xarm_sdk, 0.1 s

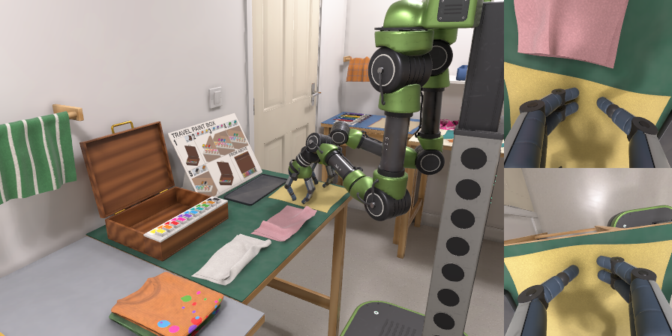R 430 -123 17, 0 -1 -100, -100 5 0, 26, tips 0 -22 145, 12 21 146, -12 21 146. L 435 67 17, 0 0 -100, 100 9 0, 25, tips 0 21 145, 12 -21 147, -12 -21 146. Base. Camera -170 1306 640, 52 -78 -34, -84 -55 -2
right.set_servo_cartesian([429.8, -122.9, 17.1, -179.9, -0.4, -92.7])
right.set_gripper_position(172)
right.move_thumb(0.0, -21.8, 145.4)
right.move_index(11.5, 20.8, 146.2)
right.move_middle(-11.5, 20.9, 146.3)
left.set_servo_cartesian([435.1, 67.5, 17.5, -179.9, 0.0, 95.4])
left.set_gripper_position(170)
left.move_thumb(0.0, 21.4, 145.4)
left.move_index(11.5, -21.2, 146.5)
left.move_middle(-11.5, -20.6, 146.4)
base.move(0.0, 0.0, 0.0)

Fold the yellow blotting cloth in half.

right.set_servo_cartesian([430.1, -123.7, 12.8, -179.8, -0.4, -92.7])
right.set_gripper_position(171)
right.move_thumb(0.0, -21.6, 145.3)
right.move_index(11.5, 20.8, 146.3)
right.move_middle(-11.5, 20.7, 146.3)
left.set_servo_cartesian([434.7, 67.7, 13.1, -179.8, 0.0, 95.4])
left.move_thumb(0.0, 21.7, 145.6)
left.move_index(11.5, -20.2, 146.5)
left.move_middle(-11.5, -20.3, 146.3)
base.move(0.0, 0.1, 0.0)
